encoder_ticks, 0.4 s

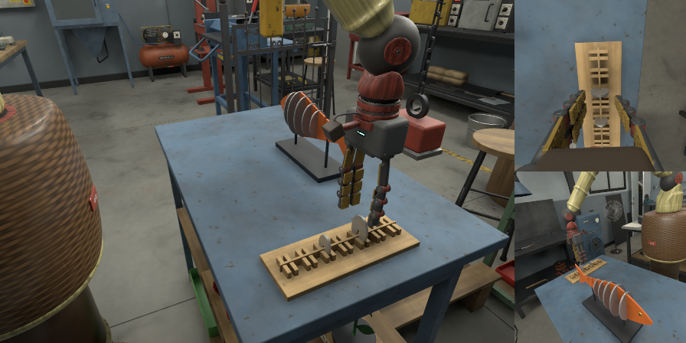R joints 17 45 24 70 1 40 -26, 687 -198 102, 0 1 -100, 15 -99 -1, 54. Torso joints 387. Base. Camera 375 -613 459, 23 84 -50, 96 -29 -3
2241,2566,2324,2846,2055,2504,1753,54,387,0,0,2048

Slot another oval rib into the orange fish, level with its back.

2241,2610,2333,2823,2055,2475,1753,54,386,0,0,2048
